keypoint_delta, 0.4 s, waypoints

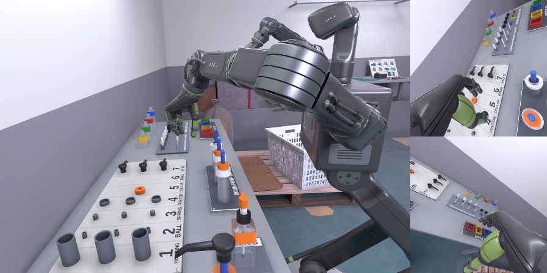R 180 79 1165, 0 100 0, -98 0 19, 96, tips 15 -12 123, 21 106 124, 4 106 125, -13 107 122, -28 104 102. L -68 219 717, 3 100 -2, 76 -3 -64, 43, tips 15 -18 124, 24 -76 125, 6 -76 125, -10 -40 66, -21 -39 60. Base. Camera 413, -1 31 95, 100 4 0

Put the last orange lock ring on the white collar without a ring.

R500500500 L376605480492502506498500499t500500500i500500500m500500500r500500499l500500500 B500500500
